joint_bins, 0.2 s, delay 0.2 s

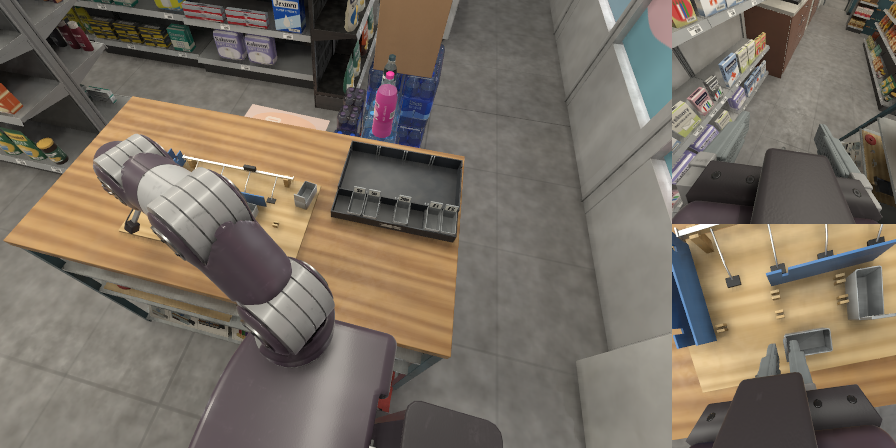R joints 24 50 40 48 -30 39 91, 505 -459 953, -2 -33 -94, -100 3 1, 18. L joints 64 -8 41 131 -61 -51 16, 338 411 1183, 85 18 -50, 21 -98 0, 94. Torso joints 851. Base. Head -75 58. Camera -41 -67 1713, 13 -51 -85, -97 -26 0

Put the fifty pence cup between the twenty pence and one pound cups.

127 133 129 126 126 126 131 48 128 128 128 128 128 128 128 255 128 128 128 128 128 128
